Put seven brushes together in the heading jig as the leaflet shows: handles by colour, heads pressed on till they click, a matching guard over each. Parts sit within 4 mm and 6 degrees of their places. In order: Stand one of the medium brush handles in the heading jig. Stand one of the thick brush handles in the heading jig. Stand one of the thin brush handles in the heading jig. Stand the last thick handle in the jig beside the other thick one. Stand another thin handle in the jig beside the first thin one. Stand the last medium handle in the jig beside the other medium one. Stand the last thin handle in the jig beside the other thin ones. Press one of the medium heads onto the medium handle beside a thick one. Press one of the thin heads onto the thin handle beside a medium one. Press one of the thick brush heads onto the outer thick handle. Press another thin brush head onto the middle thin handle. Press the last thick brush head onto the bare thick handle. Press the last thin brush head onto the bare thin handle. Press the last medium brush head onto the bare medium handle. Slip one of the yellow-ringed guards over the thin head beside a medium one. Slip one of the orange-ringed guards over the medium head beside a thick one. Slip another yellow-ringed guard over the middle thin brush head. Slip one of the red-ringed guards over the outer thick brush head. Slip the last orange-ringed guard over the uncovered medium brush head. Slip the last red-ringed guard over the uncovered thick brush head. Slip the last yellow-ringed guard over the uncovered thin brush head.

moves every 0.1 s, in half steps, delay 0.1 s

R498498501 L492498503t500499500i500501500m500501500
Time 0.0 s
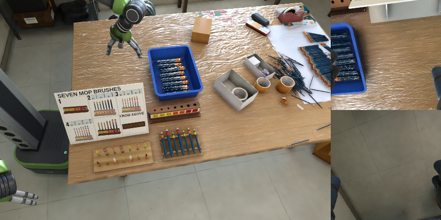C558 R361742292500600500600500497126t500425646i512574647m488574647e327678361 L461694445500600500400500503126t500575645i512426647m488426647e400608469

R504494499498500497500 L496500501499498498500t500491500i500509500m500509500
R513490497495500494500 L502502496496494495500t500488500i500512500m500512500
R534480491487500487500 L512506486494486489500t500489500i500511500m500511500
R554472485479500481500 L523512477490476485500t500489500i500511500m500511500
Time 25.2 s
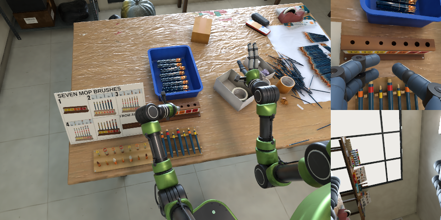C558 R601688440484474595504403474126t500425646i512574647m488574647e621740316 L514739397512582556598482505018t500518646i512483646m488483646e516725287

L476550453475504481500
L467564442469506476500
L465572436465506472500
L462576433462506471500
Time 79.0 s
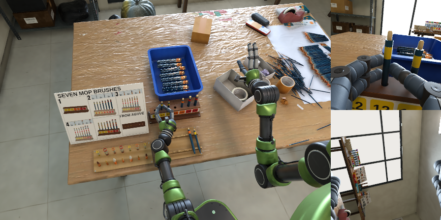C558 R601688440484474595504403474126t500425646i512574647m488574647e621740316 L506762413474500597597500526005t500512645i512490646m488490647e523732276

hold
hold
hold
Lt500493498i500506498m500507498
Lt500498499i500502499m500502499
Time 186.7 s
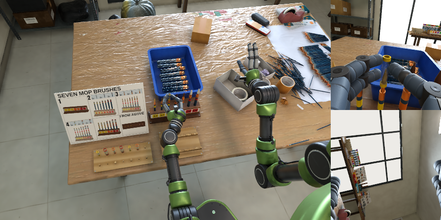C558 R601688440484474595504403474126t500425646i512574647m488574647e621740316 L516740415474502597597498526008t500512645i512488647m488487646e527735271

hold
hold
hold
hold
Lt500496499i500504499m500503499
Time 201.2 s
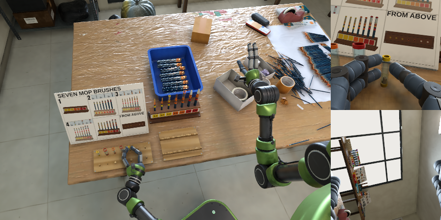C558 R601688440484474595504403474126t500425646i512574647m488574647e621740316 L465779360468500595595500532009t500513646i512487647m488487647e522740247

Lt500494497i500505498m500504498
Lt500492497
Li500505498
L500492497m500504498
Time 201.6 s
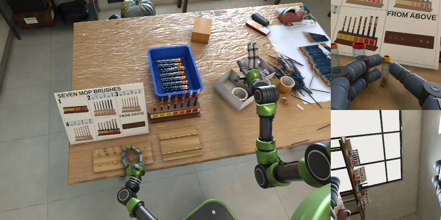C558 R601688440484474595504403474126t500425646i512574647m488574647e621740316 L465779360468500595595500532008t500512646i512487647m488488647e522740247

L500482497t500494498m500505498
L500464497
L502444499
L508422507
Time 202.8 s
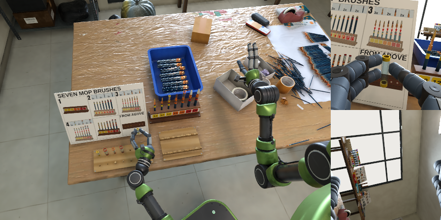C558 R601688440484474595504403474126t500425646i512574647m488574647e621740316 L477752372469500595595500531008t500512646i512487647m488487647e528741245

L588422586
L588422586501506502500
L586424585
L578432586500504500500
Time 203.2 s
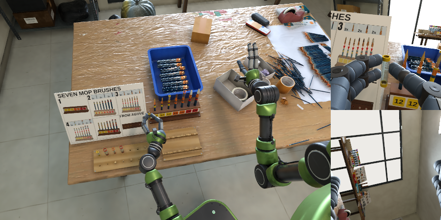C558 R601688440484474595504403474126t500425646i512574647m488574647e621740316 L493739388472500596596500528008t500512646i512487647m488487647e527740251

L568444586500504500500
L550466585
L533482581
L517496566
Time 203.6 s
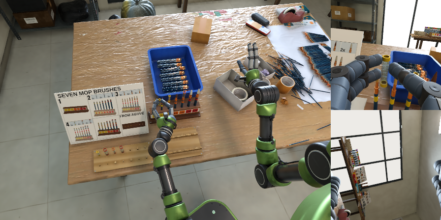C558 R601688440484474595504403474126t500425646i512574647m488574647e621740316 L504729403474500596596500526008t500512646i512487647m488487647e526738261

L509500547
L504500525
hold
hold
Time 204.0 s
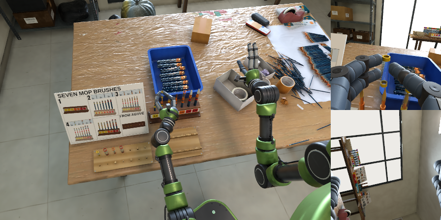C558 R601688440484474595504403474126t500425646i512574647m488574647e621740316 L506729412474500597597500526008t500512646i512487647m488487647e525735270

L499498498
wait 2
L500502500499500498500
L500506500
L502516499
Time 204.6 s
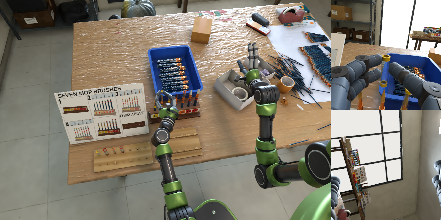C558 R601688440484474595504403474126t500425646i512574647m488574647e621740316 L506729413474500597597500526008t500512646i512487647m488487647e524735270

L502528499500500497500
L499540498
L499546498
L498546497
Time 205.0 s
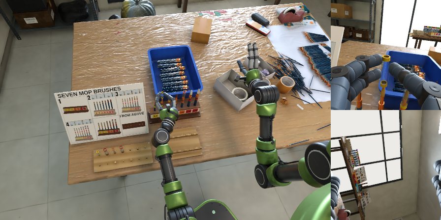C558 R601688440484474595504403474126t500425646i512574647m488574647e621740316 L506733413474501597597499526008t500512646i512487647m488487647e524735270

L498542497
L499532498
L499522498
hold
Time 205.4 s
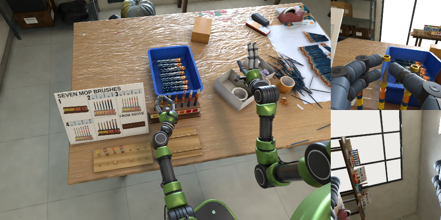C558 R601688440484474595504403474126t500425646i512574647m488574647e621740316 L506740413474500597597499526008t500512646i512487647m488487647e524735270

L500504497
hold
hold
Lt500496499m500504499
Lt500499500i500501500m500501500
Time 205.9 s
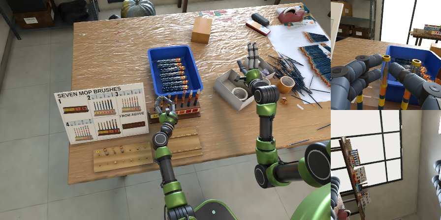C558 R601688440484474595504403474126t500425646i512574647m488574647e621740316 L506742413474501597597499526008t500512646i512487647m488487647e524735271

Lt500501500i500499500m500499500
Lt500502500i500497500m500498500
Lt500503500i500496500m500497500
Lt500504500i500495500m500495500
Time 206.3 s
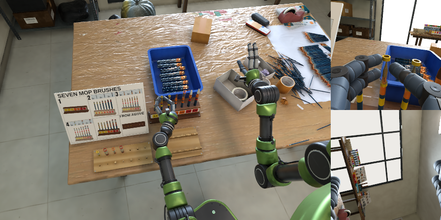C558 R601688440484474595504403474126t500425646i512574647m488574647e621740316 L506742413474501597597499526011t500513646i512486647m488486647e524735271

Lt500506500
hold
hold
Lt500501499
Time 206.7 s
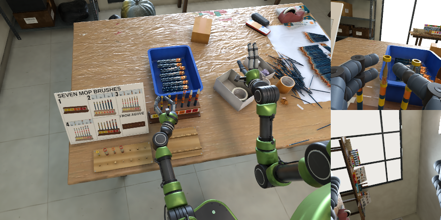C558 R601688440484474595504403474126t500425646i512574647m488574647e621740316 L506742413474501597597499526021t500519646i512481647m488482647e524735271

hold
L501498492
L502498483
L501500463
L498502446
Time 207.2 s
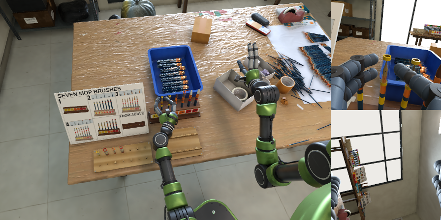C558 R601688440484474595504403474126t500425646i512574647m488574647e621740316 L506742412474501597597499526022t500520645i512481647m488481647e524735270

L482510425
L463516415500498500500
L440526405
L423532400500496500500
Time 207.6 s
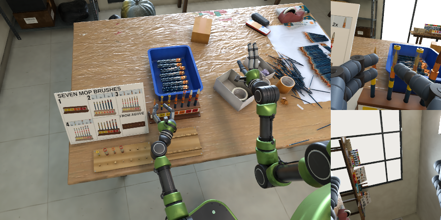C558 R601688440484474595504403474126t500425646i512574647m488574647e621740316 L503744401474501597597499526022t500520645i512481647m488481647e526738261

L414536398501496502500
L411538397501496502500
L409538398501496502500
L408538397501496502500
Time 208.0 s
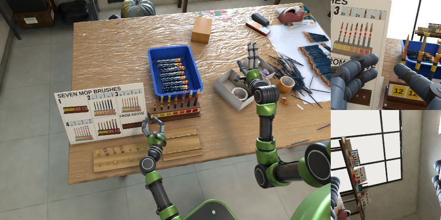C558 R601688440484474595504403474126t500425646i512574647m488574647e621740316 L490750385472501596596499528022t500520645i512481647m488481647e527740250

L408538397501496502500
L408538397
L411538397500496500500
L410538400500494500500
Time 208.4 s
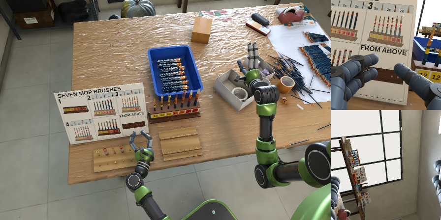C558 R601688440484474595504403474126t500425646i512574647m488574647e621740316 L475756368471500596596500529022t500520645i512481647m488481647e528741244

L414542405
L422550414
L439562439501496502500
L454570465
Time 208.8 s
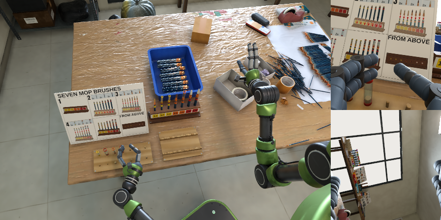C558 R601688440484474595504403474126t500425646i512574647m488574647e621740316 L462763353469500595595500531022t500520645i512481647m488481647e527741242

L472570494
L481562515
L485546530
L487530536
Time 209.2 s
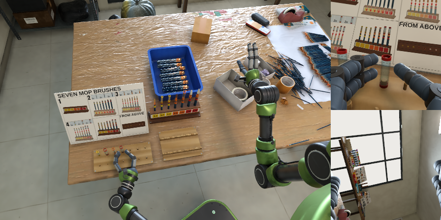C558 R601688440484474595504403474126t500425646i512574647m488574647e621740316 L457774352468499595595500532022t500520645i512481647m488481647e522740245

L489516532
L493510523499500498500
L497506512
hold
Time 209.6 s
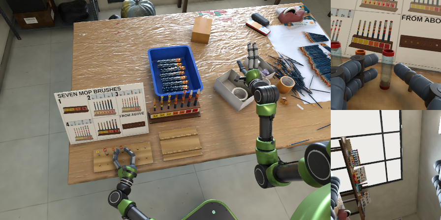C558 R601688440484474595504403474126t500425646i512574647m488574647e621740316 L455777357468500595595500532022t500520645i512481647m488481647e517739250

hold
hold
Lt500497500i500506499m500505499
Lt500496500m500506499
Li500506500m500506500
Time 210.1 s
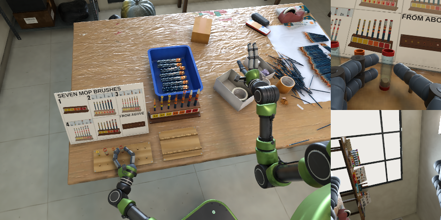C558 R601688440484474595504403474126t500425646i512574647m488574647e621740316 L455778358468500595595500532019t500519645i512483647m488483647e516739250

Lt500496500i500505500m500505500
Lt500498499i500501499m500500499
Lt500495498i500503498m500503498
Li500503498
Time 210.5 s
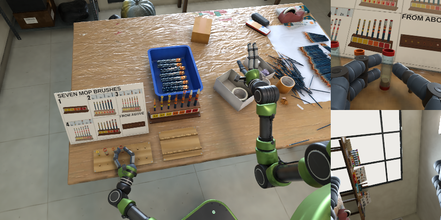C558 R601688440484474595504403474126t500425646i512574647m488574647e621740316 L455778358468500595595500532014t500517645i512486647m488486647e516739250

L502492499i500505499m500504499
L502482499t500495499
L502462499
L502442499
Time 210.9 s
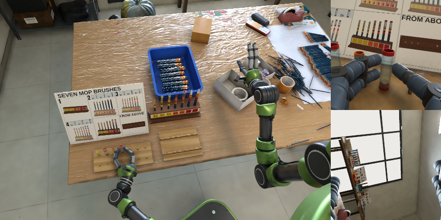C558 R601688440484474595504403474126t500425646i512574647m488574647e621740316 L455776358468500595595500532013t500516645i512486647m488486646e517739250

L511422504
L527412512500502500500
L557414526501504502500
L581422541501506502500
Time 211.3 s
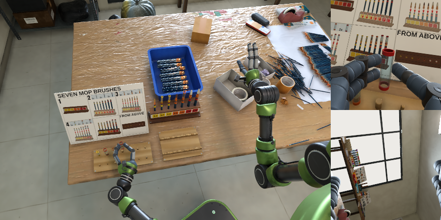C558 R601688440484474595504403474126t500425646i512574647m488574647e621740316 L457765359468501595595500532013t500516645i512486647m488486646e521740247

L602432552501508502500
L614438557502508499500
L621442559502510499500
L624444560502510499500
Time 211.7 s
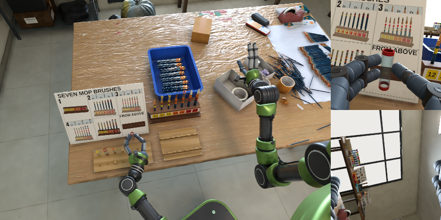C558 R601688440484474595504403474126t500425646i512574647m488574647e621740316 L473754367472500596596500528013t500516645i512486647m488486646e526741244

L623444561501510502500
L623444561501510502500
L621444559500510500500
L621442559502510499500
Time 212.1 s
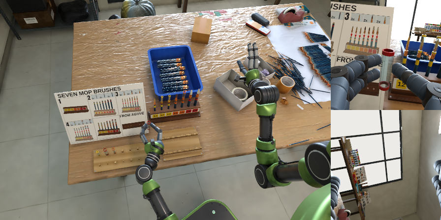C558 R601688440484474595504403474126t500425646i512574647m488574647e621740316 L492745378476500597597500524013t500516645i512486647m488486646e529741243

L621442559502510499500
L623444561500510500500
L624444560500510500500
L624444560500510500500
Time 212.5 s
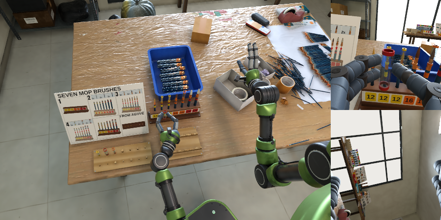C558 R601688440484474595504403474126t500425646i512574647m488574647e621740316 L512737388481500598598500519013t500516645i512486647m488486646e530741246

L623444561500510500500
L621442559500510500500
L621442559500510500500
L620444561500510500500
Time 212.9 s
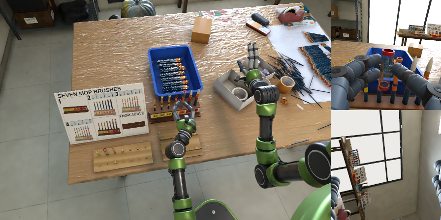C558 R601688440484474595504403474126t500425646i512574647m488574647e621740316 L531728398486500599599500514013t500516645i512486647m488486646e530740254

L609452564500508500500
L595460568500508500500
L570474572
L546486574
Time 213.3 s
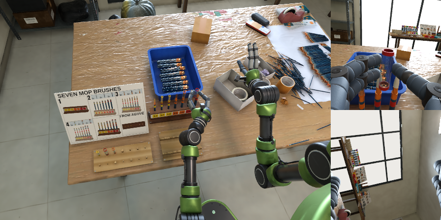C558 R601688440484474595504403474126t500425646i512574647m488574647e621740316 L548721409490500600600500510013t500516645i512486647m488486646e533737265

L523496564
L510500548
hold
L500500510
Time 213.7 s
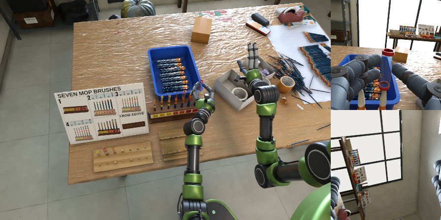C558 R601688440484474595504403474126t500425646i512574647m488574647e621740316 L553720420491500600600500509013t500516645i512486647m488486646e535733276

hold
hold
hold
L500502497
L500506497502500499500
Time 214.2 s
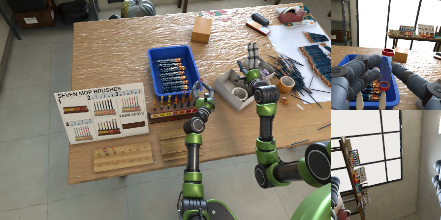C558 R601688440484474595504403474126t500425646i512574647m488574647e621740316 L553720421491500600600500509013t500516645i512486647m488486646e535732278

L500516497
L499526498
L499536498
L499542498
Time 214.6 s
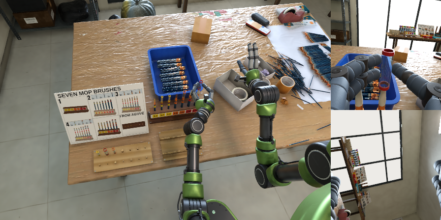C558 R601688440484474595504403474126t500425646i512574647m488574647e621740316 L553723421491500600600499509013t500516645i512486647m488486646e535732278

L500548497
L499548496
L499544496
L499538496
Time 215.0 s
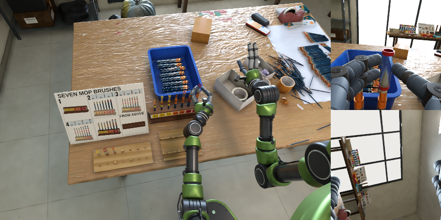C558 R601688440484474595504403474126t500425646i512574647m488574647e621740316 L553731421491500600600499509013t500516645i512486647m488486646e535732277

L499528498
L500518497
hold
L500502497
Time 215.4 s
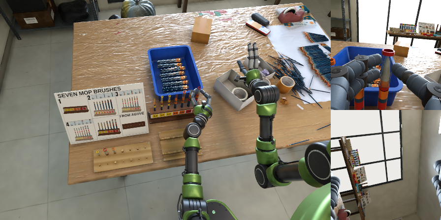C558 R601688440484474595504403474126t500425646i512574647m488574647e621740316 L553736421491500600600499509013t500516645i512486647m488486646e535732277

hold
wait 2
Lt500498499i500503499m500502499
Lt500501500i500501500m500501500
Lt500502500i500498500m500498500
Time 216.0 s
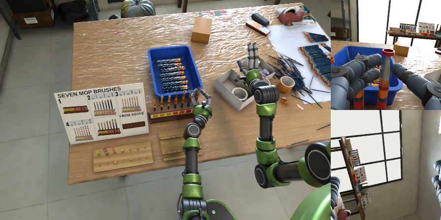C558 R601688440484474595504403474126t500425646i512574647m488574647e621740316 L553736421491500600600499509014t500516645i512486647m488486646e535732277

Lt500502500i500497500m500497500
Lt500503500i500496500m500496500
Lt500502500i500496500
Lt500501500
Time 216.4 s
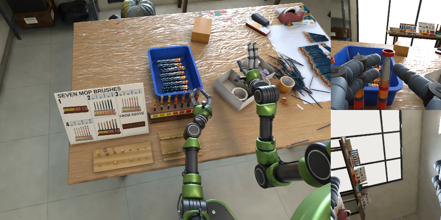C558 R601688440484474595504403474126t500425646i512574647m488574647e621740316 L553736421491500600600499509019t500519646i512484647m488483646e535732277

hold
L499498493
L499498486
L494500474
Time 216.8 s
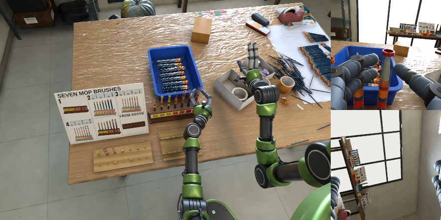C558 R601688440484474595504403474126t500425646i512574647m488574647e621740316 L553736421491500600600499509022t500520646i512481647m488482647e535732277

L486500457
L470504442
L447510430503498500500
L422516424503496500500
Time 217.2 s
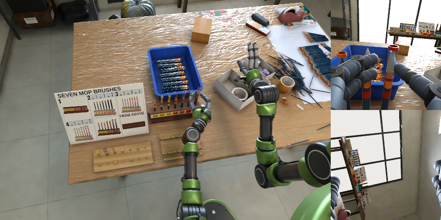C558 R601688440484474595504403474126t500425646i512574647m488574647e621740316 L550737414491500600600499509022t500520646i512481647m488482647e534734272

L401522423503494500500
L388526423500492500500
L383528424500492500500
L382530422500490500500
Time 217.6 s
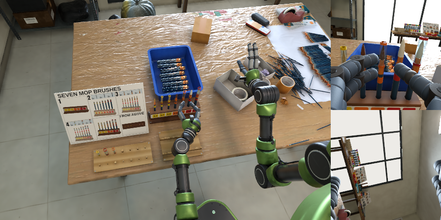C558 R601688440484474595504403474126t500425646i512574647m488574647e621740316 L535740402488500599599499512022t500520646i512481647m488482647e531738260

L382530422500490500500
L382530422500490500500
L381530424500492500500
L381530424500492500500
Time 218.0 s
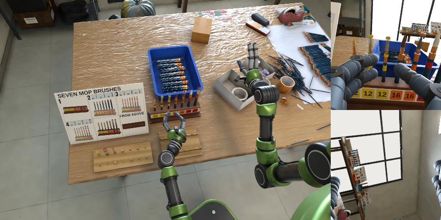C558 R601688440484474595504403474126t500425646i512574647m488574647e621740316 L516745390484500599599499516022t500520646i512481647m488481647e530740250

L381530424500492500500
L382530425500490500500
L382530425501490502500
L382532425501490502500
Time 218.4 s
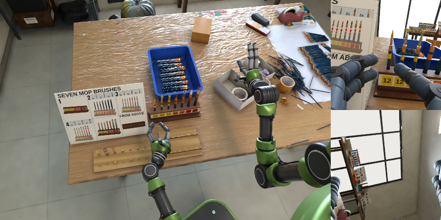C558 R601688440484474595504403474126t500425646i512574647m488574647e621740316 L497750378480500598598500520022t500520646i512481647m488481647e530741243

L381532424500490500500
L381532424500490500500
L381530424500490500500
L382530425500490500500
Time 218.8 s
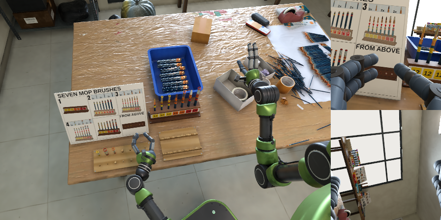C558 R601688440484474595504403474126t500425646i512574647m488574647e621740316 L478756366475500597597500525022t500520646i512481647m488481647e529741242

L382530425500492500500
L386532427500492500500
L392538432500492500500
L408548445500492500500
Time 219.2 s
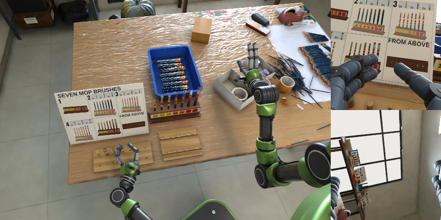C558 R601688440484474595504403474126t500425646i512574647m488574647e621740316 L459761354471499596596500529022t500520646i512481647m488481647e525741243

L431564465
L454572488
L472568510
L481556525
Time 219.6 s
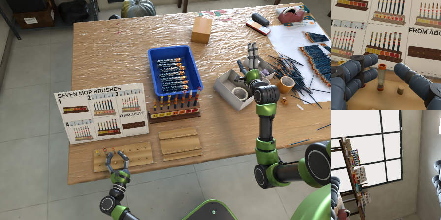C558 R601688440484474595504403474126t500425646i512574647m488574647e621740316 L448771349468499595595500532022t500520646i512481647m488481647e518740246

L486540534
L489526534
L492514529
L495506519
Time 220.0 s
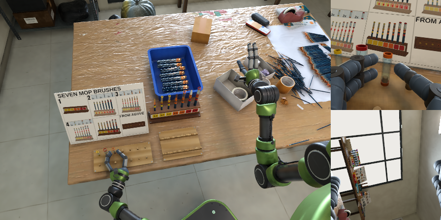C558 R601688440484474595504403474126t500425646i512574647m488574647e621740316 L446777354468499595595500532022t500520646i512481647m488481647e510737252

hold
hold
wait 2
Lt500495500i500506499m500505500
hold
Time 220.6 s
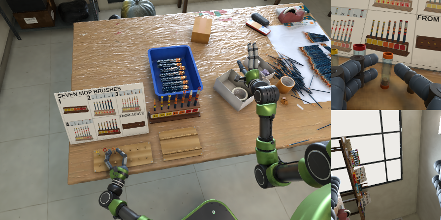C558 R601688440484474595504403474126t500425646i512574647m488574647e621740316 L445778356468500595595500532022t500520646i512481647m488481647e508736254

Lt500495500i500506500m500505500
Lt500495500i500505500m500505500
Lt500499500i500505500m500505500
Lt500498499i500502499m500501499
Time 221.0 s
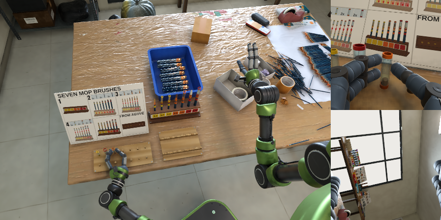C558 R601688440484474595504403474126t500425646i512574647m488574647e621740316 L445778356468500595595500532012t500515646i512486647m488486647e508736254

Lt500495497i500504498m500503498
Lt500493497m500503498
L502496499m500504499
L502490499i500504498
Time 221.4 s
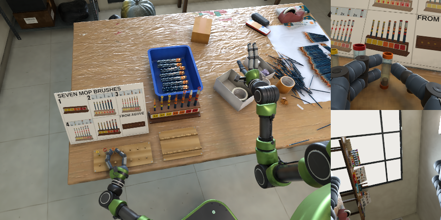C558 R601688440484474595504403474126t500425646i512574647m488574647e621740316 L445778356468500595595500532011t500514645i512487647m488487647e508736254

L502476499i500505498
L502456499m500505498
L506434501
L515418506
